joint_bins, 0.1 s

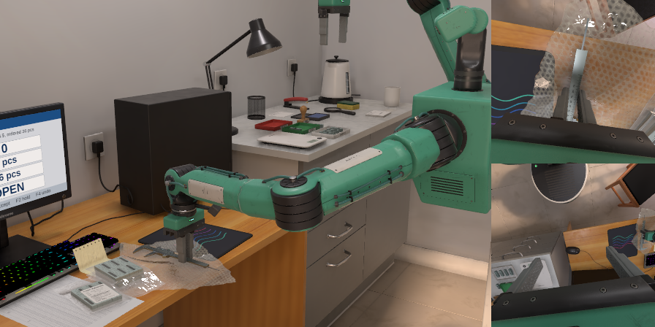R joints 152 4 -106 74 -28 100 -113, 418 72 551, 0 0 -100, 0 100 0, 110. L joints 61 67 -64 83 79 -87 12, 590 550 15, 0 0 -100, 2 100 0, 15. Torso joints 517. Camera -340 1638 652, 54 -80 -26, -83 -56 0

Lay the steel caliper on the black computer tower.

128 128 128 128 128 128 128 255 130 129 129 129 129 125 128 0 128
